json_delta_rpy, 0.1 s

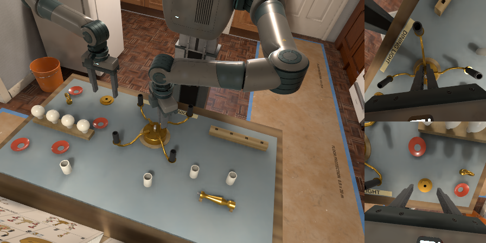R 438 -259 62, 0 0 -100, 0 -100 0, 80. L 525 27 76, -10 1 -99, 70 71 -7, 10. Base. Camera 1111 212 757, -67 -13 -73, -30 95 10

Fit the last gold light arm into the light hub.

{"left": {"position": {"x": -0.4, "y": -0.1, "z": -1.4}, "rotation": {"roll": 0.0, "pitch": -0.9, "yaw": 0.0}, "grip": 0.00}}
